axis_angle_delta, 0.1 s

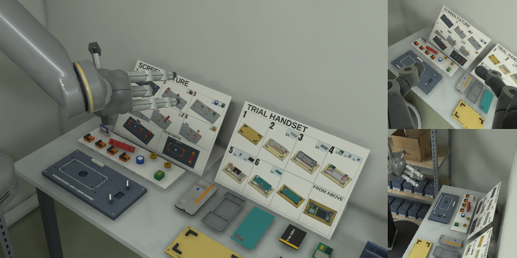R 355 -240 467, 83 15 -54, 31 -92 23, 92, tips 0 -63 176, 30 125 156, 0 52 178, -30 125 156. Base. Camera -378 -623 964, 79 21 -58, 31 -95 8

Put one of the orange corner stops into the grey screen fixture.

position: 3.3 3.6 -1.6; rotation: -0.63 0.43 0.64 8.6; gripper: 8.3; thumb: 0.0 0.6 0.0; index: 0.0 0.0 0.0; middle: 0.0 -0.2 0.0; ring: 0.0 0.0 0.0
base: 0.0 0.0 0.0
